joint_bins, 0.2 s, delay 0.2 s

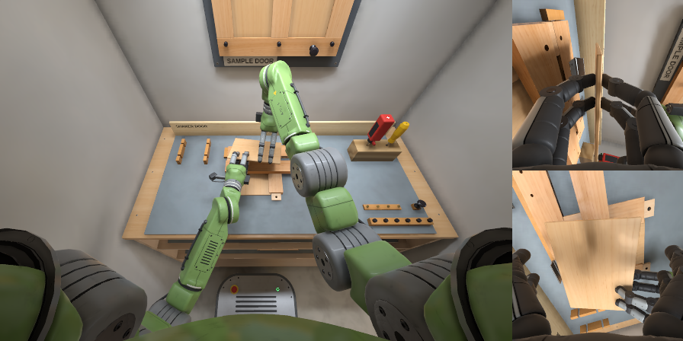R joints -14 33 59 12 126 146 -32, 592 -48 154, -14 3 -99, -97 18 15, 126, tips 19 -90 136, 18 90 136, -18 90 137, -18 -90 136. L joints -25 -22 15 113 141 38 19, 558 53 128, 96 -15 -22, 22 -3 98, 0, tips 18 8 145, 18 -8 145, -18 -8 146, -18 8 146. Torso joints 724. Base. Head 0 56. Camera 105 0 708, 56 0 -83, 0 -100 0

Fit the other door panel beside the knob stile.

128 128 128 128 128 128 128 255 128 128 128 128 128 128 128 128 128 128 128 128 127 128 127 128 125 127 131 0 128 128 128 128 128 128 128 128 128 128 128 128 128 128 128 128 128 128
